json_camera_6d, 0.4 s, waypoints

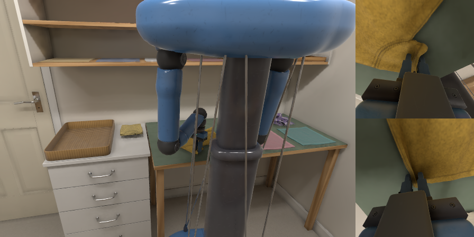R 297 140 1332, -2 93 36, -34 -35 87, 17. L 119 185 1207, -2 93 36, 80 23 -55, 18. Base. Camera 620, 2 -93 -36
{"right": {"position": [0.297, 0.140, 1.332], "rotation": [-0.938, 0.107, -0.328, -0.345, -0.346, 0.873], "gripper": 0.017}, "left": {"position": [0.119, 0.185, 1.207], "rotation": [0.600, -0.276, 0.751, 0.800, 0.232, -0.553], "gripper": 0.018}, "base": [0.000, 0.000, 0.000]}

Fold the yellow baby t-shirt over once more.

{"right": {"position": [0.295, 0.140, 1.337], "rotation": [-0.938, 0.104, -0.330, -0.345, -0.341, 0.874], "gripper": 0.009}, "left": {"position": [0.115, 0.185, 1.210], "rotation": [0.600, -0.281, 0.749, 0.800, 0.227, -0.556], "gripper": 0.009}, "base": [0.000, 0.000, 0.000]}
